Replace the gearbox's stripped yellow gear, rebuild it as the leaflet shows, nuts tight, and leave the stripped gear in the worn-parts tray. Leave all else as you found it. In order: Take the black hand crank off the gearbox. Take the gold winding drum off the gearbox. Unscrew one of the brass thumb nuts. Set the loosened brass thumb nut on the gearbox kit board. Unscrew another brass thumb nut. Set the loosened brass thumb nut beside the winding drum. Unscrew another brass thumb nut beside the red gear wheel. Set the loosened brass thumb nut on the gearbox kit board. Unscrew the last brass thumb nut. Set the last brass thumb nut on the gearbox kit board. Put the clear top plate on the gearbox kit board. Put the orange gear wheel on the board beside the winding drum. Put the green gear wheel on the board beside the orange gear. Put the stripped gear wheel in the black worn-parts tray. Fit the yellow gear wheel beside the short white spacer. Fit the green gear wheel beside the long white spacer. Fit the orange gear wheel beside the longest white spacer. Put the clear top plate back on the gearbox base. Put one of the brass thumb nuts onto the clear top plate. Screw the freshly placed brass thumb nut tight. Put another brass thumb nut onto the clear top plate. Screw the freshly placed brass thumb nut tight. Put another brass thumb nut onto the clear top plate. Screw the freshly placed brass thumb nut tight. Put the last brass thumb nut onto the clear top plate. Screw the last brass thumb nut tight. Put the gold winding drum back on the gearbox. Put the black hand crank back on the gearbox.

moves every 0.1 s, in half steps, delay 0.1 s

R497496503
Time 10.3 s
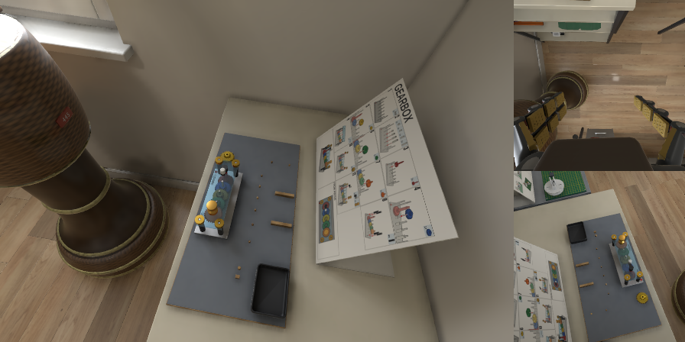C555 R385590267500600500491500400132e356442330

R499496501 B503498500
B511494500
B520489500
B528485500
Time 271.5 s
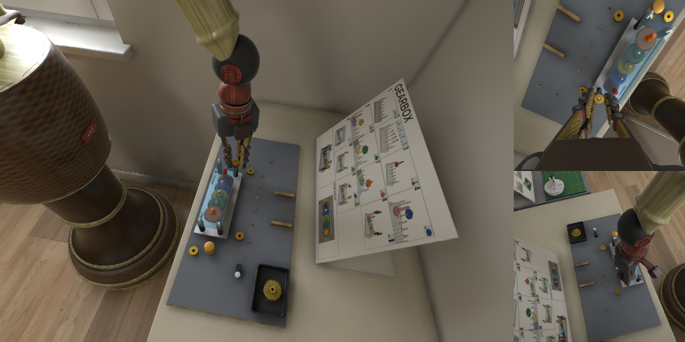C555 R494628347500600499401499483020e434473357

R500496500501618499500
R500496500500618497500
R500496500499620499515
R500496500499620499508
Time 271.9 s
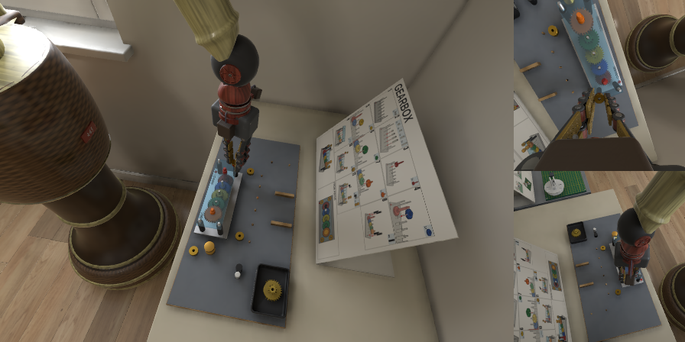C555 R494628347500600500426500567020e434473357

R500496500500602500500
R500496500500518500500
R497498500500430500500
R496498498501390499500
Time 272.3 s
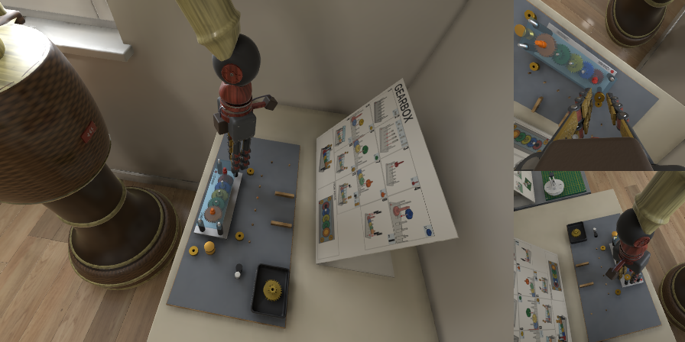C555 R495628348500600500438500578028e434473357

R496496498501382499500
R496496498500380500500
R497496500500380500500
R499498499500382500500
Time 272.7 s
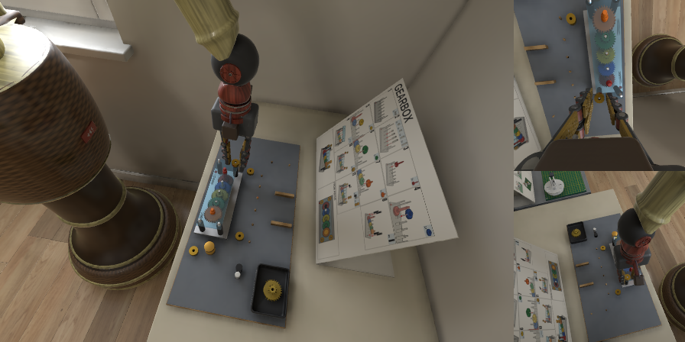C555 R495628347500600500400500500028e434473357

R499498499501382499500
R499496499501382499500
R499496499500382500500
R497496500500382500500
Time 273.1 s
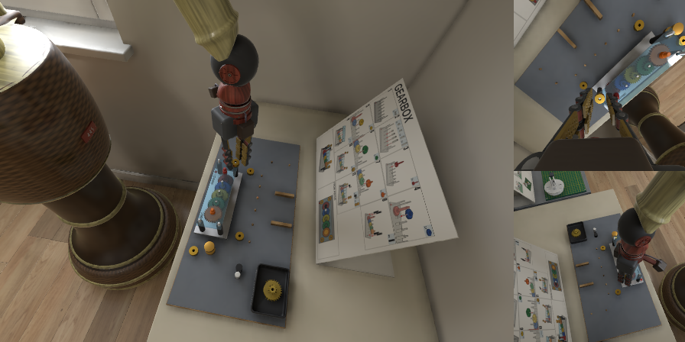C555 R495628347500600500437500422028e434472356

R497498500500382500500
R499496499500380500500
R499496499500380500500
R497496500500382500500
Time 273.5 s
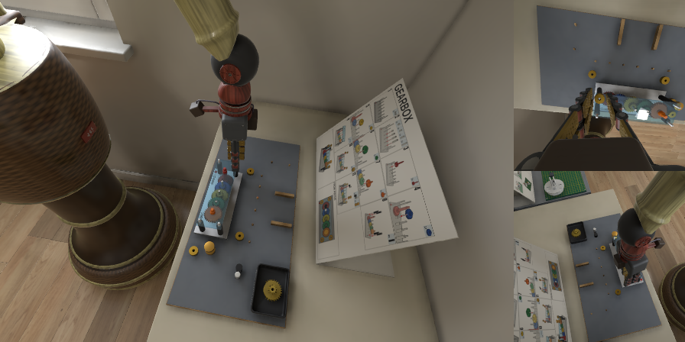C555 R495628347500600500522500402028e434473356

R497498500500382500489
R497498500500382500500
R499496499500398500500
R499496499500480500500
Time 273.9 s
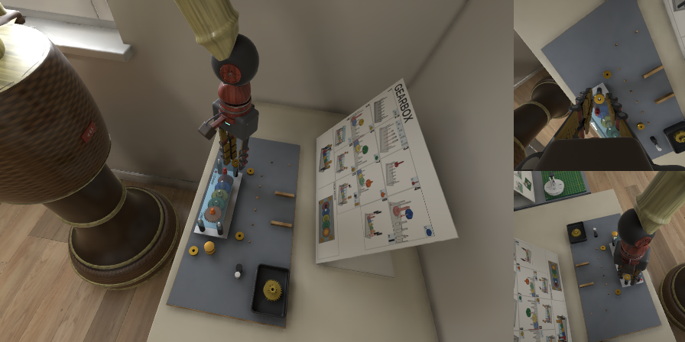C555 R495628347500600500588500452024e434473357

R499496499500570500500
R499498499500612500500
R497498500500618500500
R497498500500618500496
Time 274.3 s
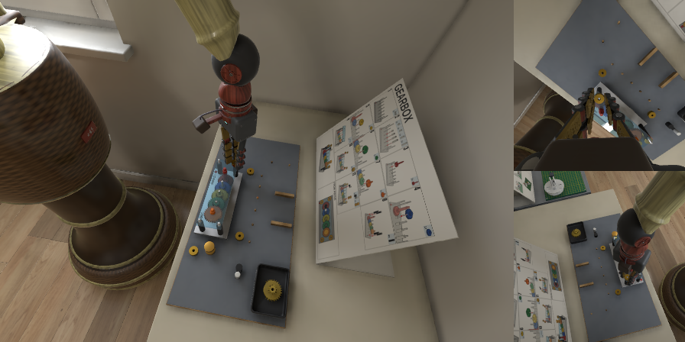C555 R495628347500600500538500408021e434473356

R497498500500620500500
R497498500500620500500
R497498500499618499500
R499498501499618499500
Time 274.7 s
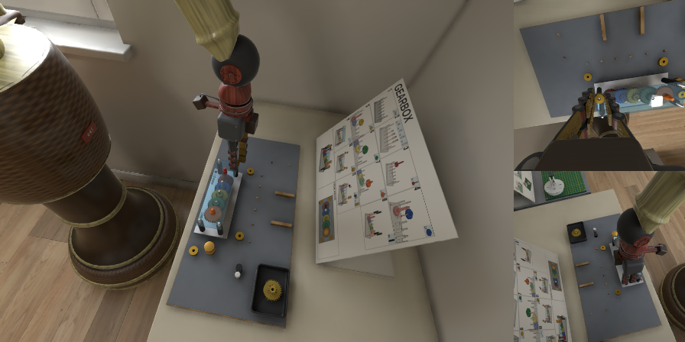C555 R495628347500600500451500413020e434473356

R499496501500620500500
R499496501500620500500
R499498501500618500500
R500498500500618500500
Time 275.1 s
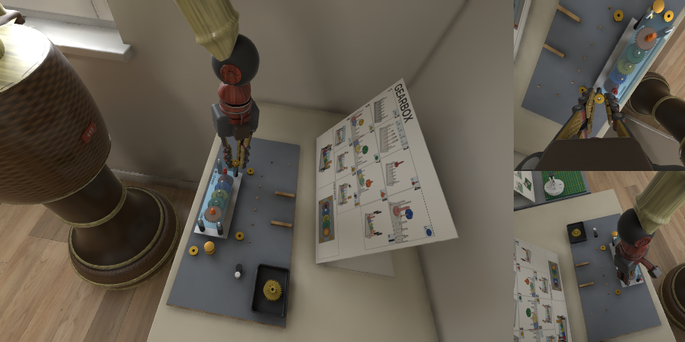C555 R495628347500600500401500484020e434473357

R500498500500618500500
R500498500499618499500
R500498500499618499515
R500498500499620499508
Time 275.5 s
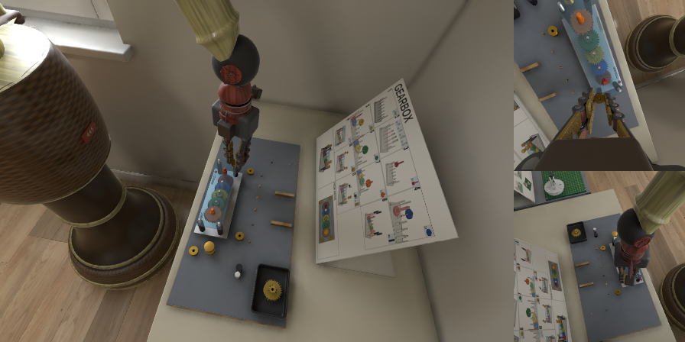C555 R494628347500600500425500567020e434473357

R500496500499604499500
R500496500501518499500
R499496499501430499500
R496498498500390500500
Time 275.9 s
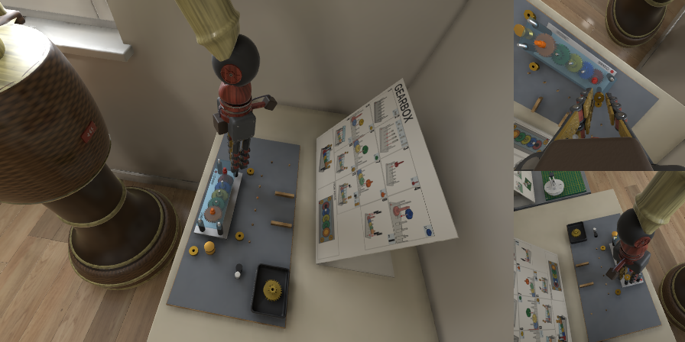C555 R495628347500600500438500578028e434473356

R497496500500380500500
R497496500500380500500
R499496499501382499500
R499498499501382499500
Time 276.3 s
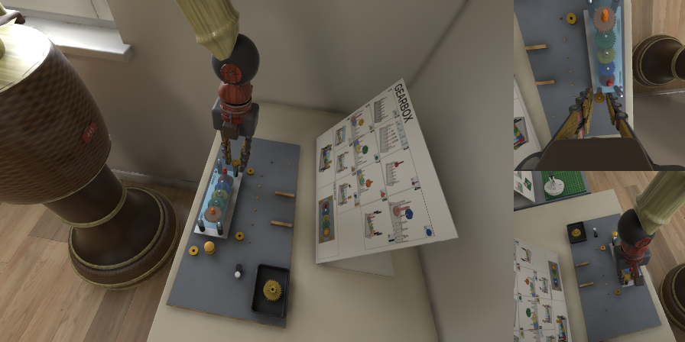C555 R495628348500600500400500500028e434473357

R499498499500382500500
R496496498500382500500
R497496500500382500500
R499496499500380500500
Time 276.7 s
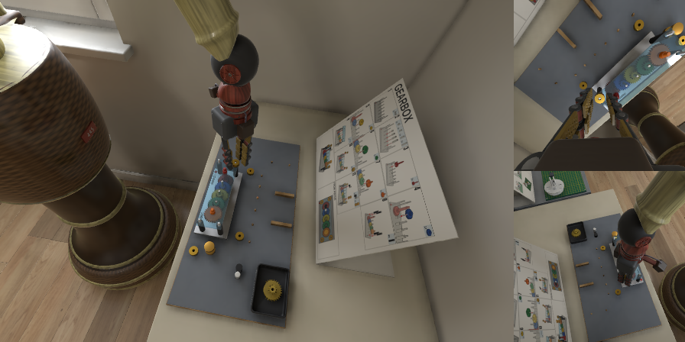C555 R495628347500600500437500422029e434472357

R499498499501380501500
R499498499501382501500
R497498500500382500500
R497496500501382499500
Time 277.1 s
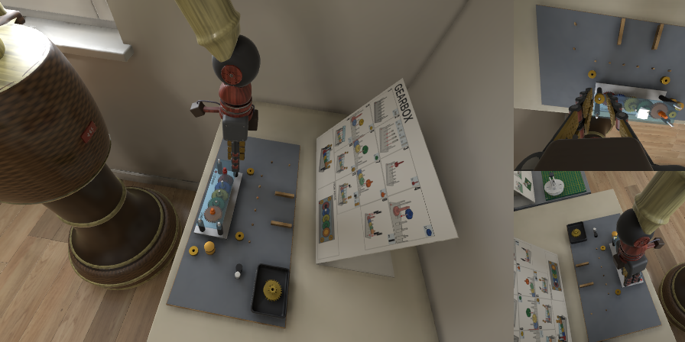C555 R495628347500600500522500402028e434473357

R497496500501382499489
R499496499500382500500
R499496499500390500500
R499496499500430500500
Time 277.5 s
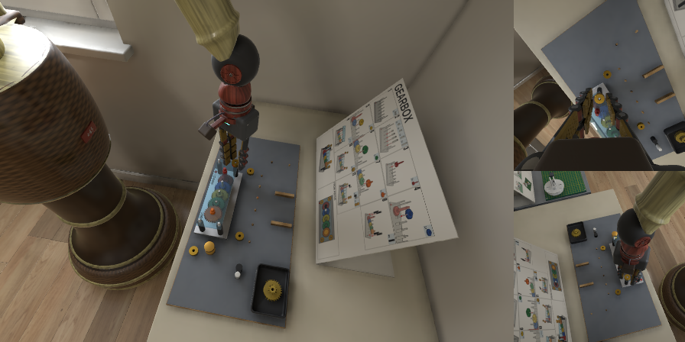C555 R495628347500600500589500454028e434473357

hold
hold
hold
hold
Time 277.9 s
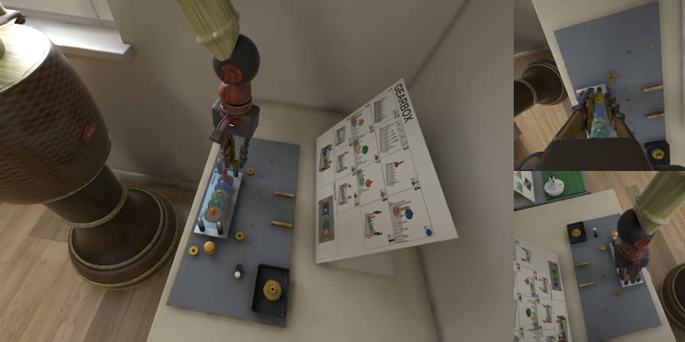C555 R495628347500600500593500464021e434473357

R497498500501500499496
hold
hold
hold
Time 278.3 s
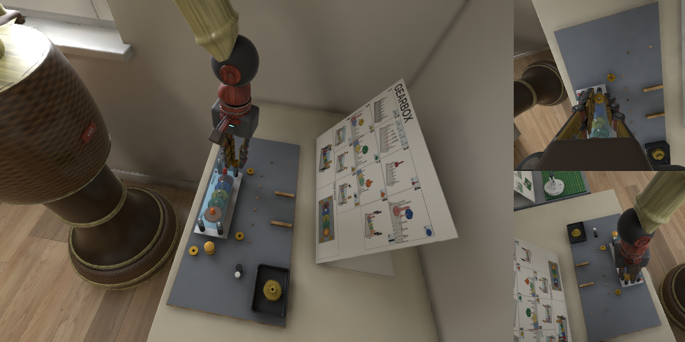C555 R495628347500600500593500464021e434473356

hold
R497498500500550500500
R497498500499600501500
R497498500499616501500
R497498500500618500500
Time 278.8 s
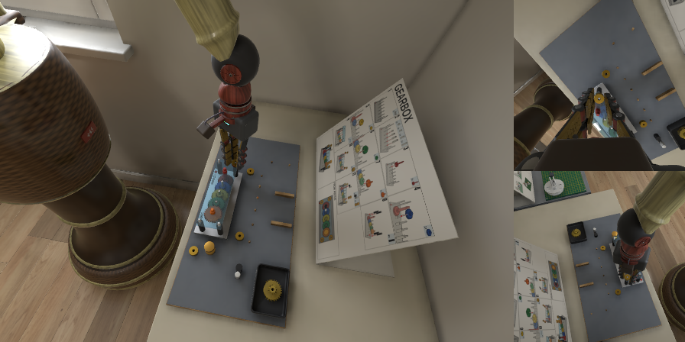C555 R495628347500600499558500418021e434473357

R497496500501620499500
R497496500500618500500
R497496500500618500500
R499496501500618500500
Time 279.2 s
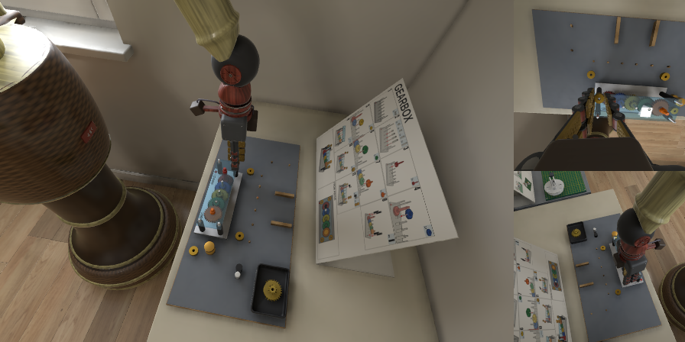C555 R495628347500600500472500404021e434473356

R499498501500620500500
R499498501500620500500
R499496501499618499500
R499496501499618501504
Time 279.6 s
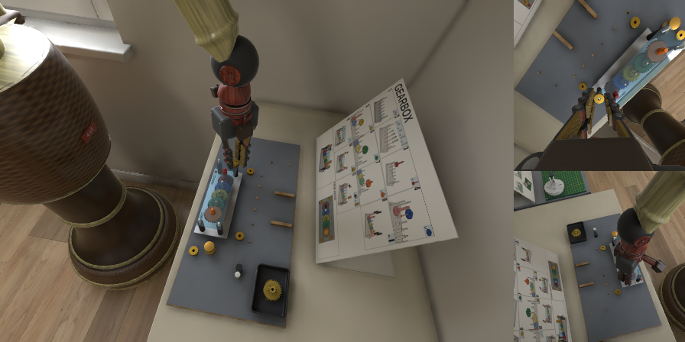C555 R494628347500600500407500462021e434473356

R500496500500618500500
R500498500500618500500
R500498500499620499500
R500498500499620499514
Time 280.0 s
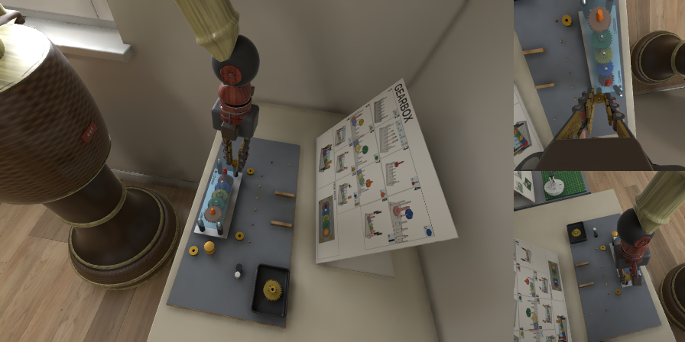C555 R494628347500600500413500549020e435473357

R500498500499618499508
R500498500500602500500
R500496500501520499500
R499496499501430499500
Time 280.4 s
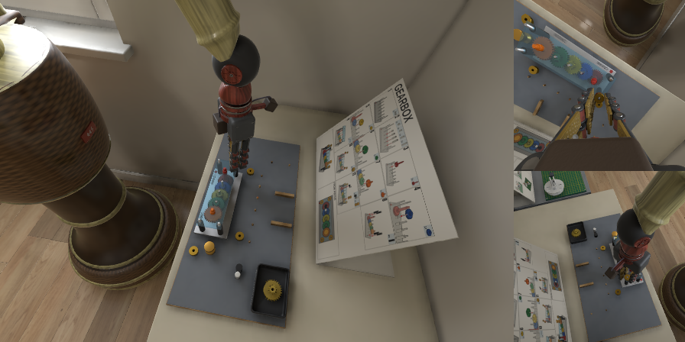C555 R495628348500600500454500589028e435473356

R496496498499388499500
R496496498500380500500
R497496500500382500500
R499498499501382499500
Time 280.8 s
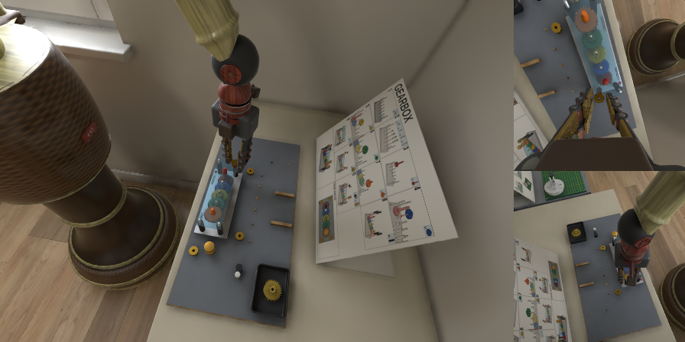C555 R495628347500600500403500523029e434473357

R499498499500380500500
R499496499500382500500
R497496500501382501500
R496496498501382501500
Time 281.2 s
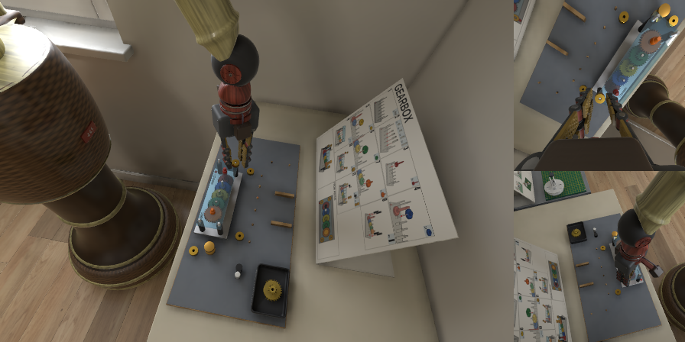C555 R495628347500600500422500438029e434473357

R499498499501382499500
R499498499501382499500
R497496500500380500500
R497496500500380500500
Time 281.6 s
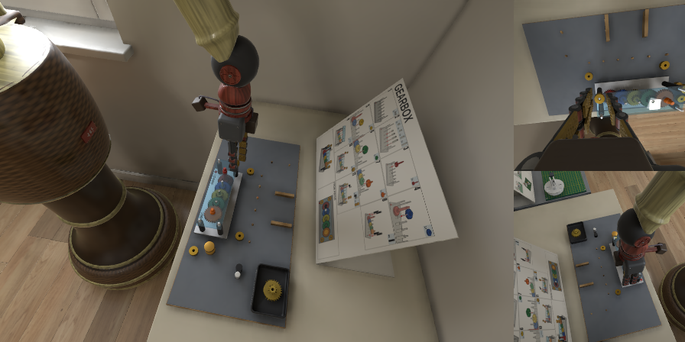C555 R495628347500600500500500400029e434473356

R499496499500382500500
R499498499500382500486
R499498499501382499500
R497496500501398499500
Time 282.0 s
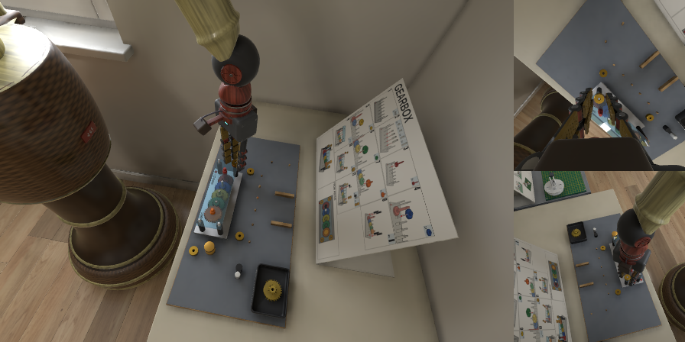C555 R495628347500600500578500437029e435473356

R497496500500480500500
R497496500499570501500
R497498500500612500500
R497498500500618500500
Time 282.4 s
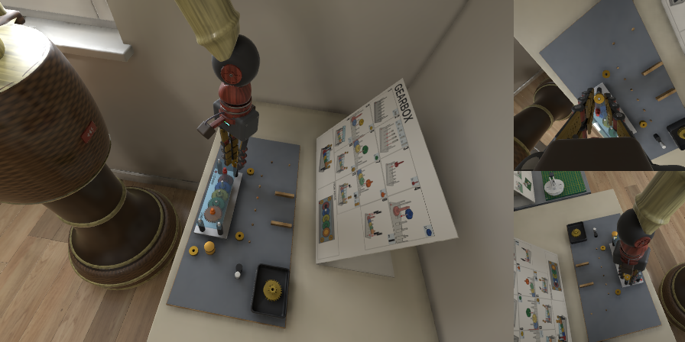C555 R495628347500600500557500418021e434473356

R497498500500618500500
R497498500500620500493
R499496501500620500500
R499496501500620500500
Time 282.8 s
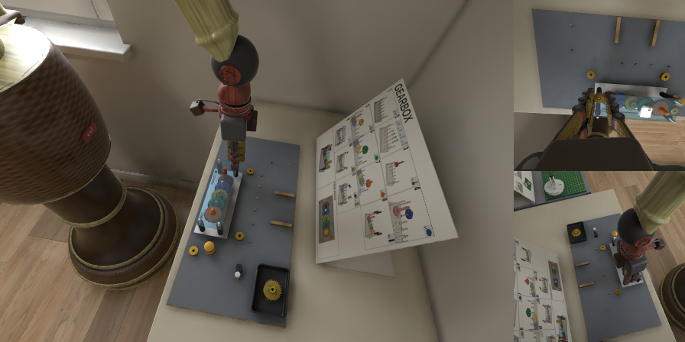C555 R494628347500600500472500404021e434473356

R500496500500620500500
R501496499500620500500
R500496500499620499500
R501496499499620499500
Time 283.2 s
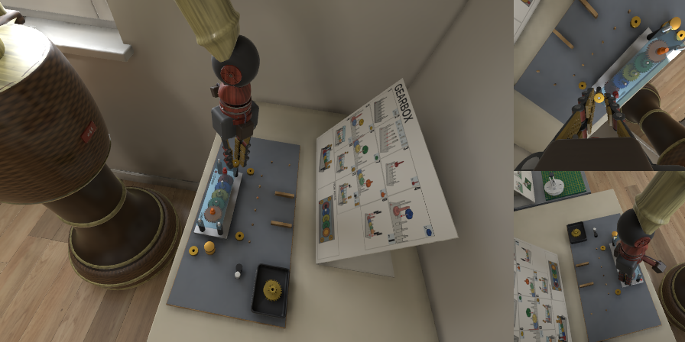C555 R495628347500600499408499462021e435473357

R500496500501620499504
R500496497499620499500
R499496499499620499500
R499496499499612499500
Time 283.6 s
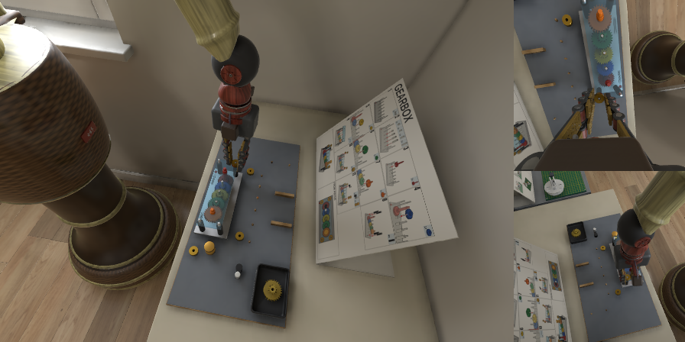C555 R495628348500600500412500548021e435473357

R499496499501570499500
R499496499501526499500
R499496499
hold
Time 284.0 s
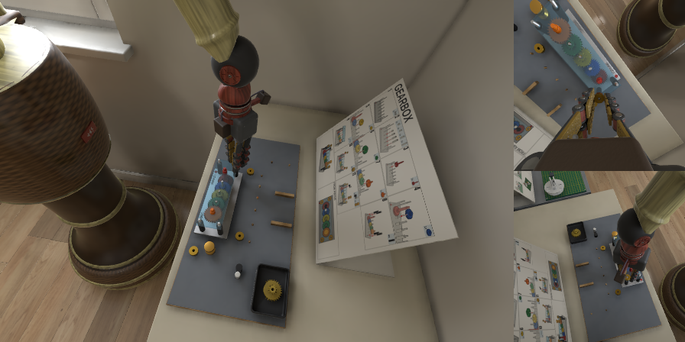C555 R495628347500600500431500573020e434473356

hold
hold
R499496499500500500514
R499496499500500500508
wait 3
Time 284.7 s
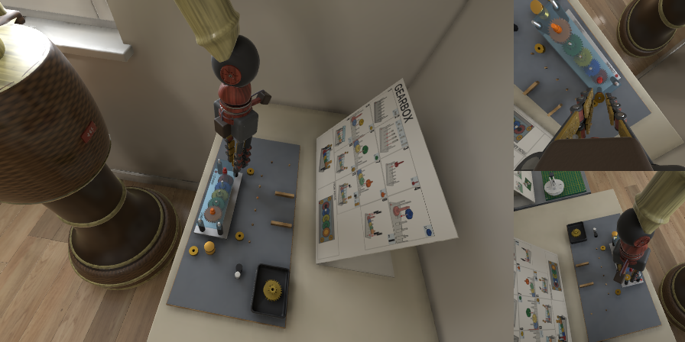C555 R495628347500600500431500573028e434473356

hold
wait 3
R497488500
R497478500
R499464499
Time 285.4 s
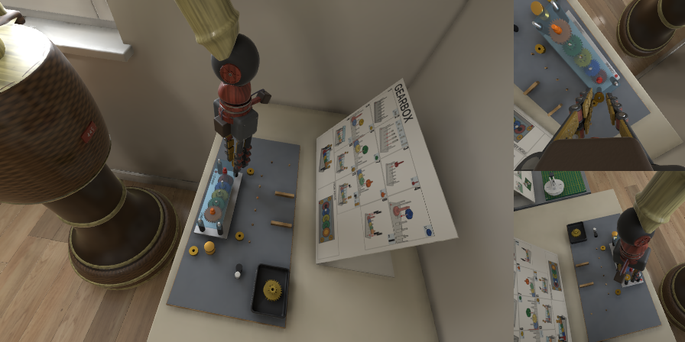C555 R495626347500600500431500573028e434471356

R497456500500496500500
R500462500500478500500
R501478501500454500500
R507490502500426500500
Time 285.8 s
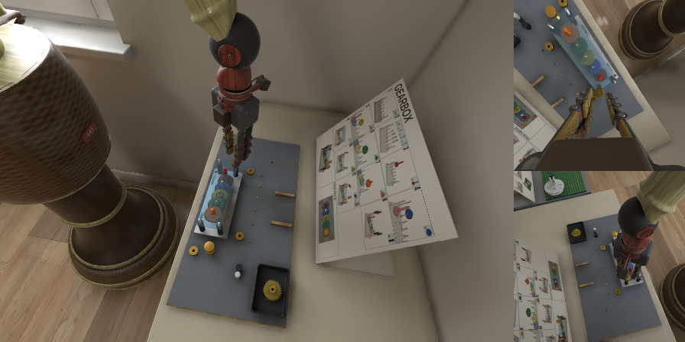C555 R495619348500600500420500560028e431467357

R510494502500406500500
R511496503500398500500
R515496505500396500500
R518496508500396500500
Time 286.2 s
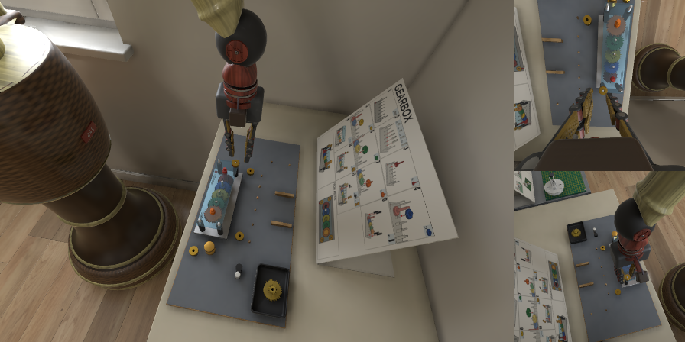C555 R498619349500600500401500489028e432468358

R521498508500396500500
R519502507500394500500
R517506507503394500500
R515518505503396500500
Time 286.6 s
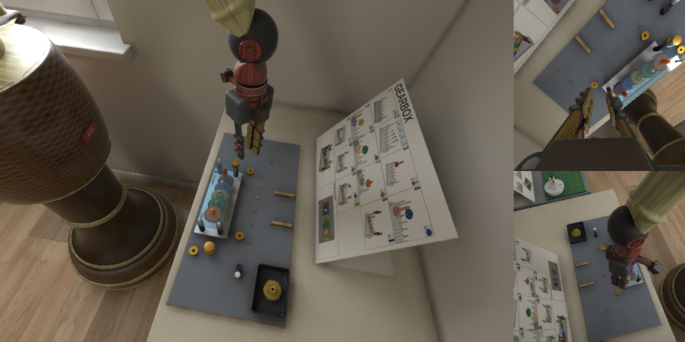C555 R503620351500600500438500421028e435471359

R512532505501398499500
R508548503499406499500
R504558502499420499500
R500556500501450499500
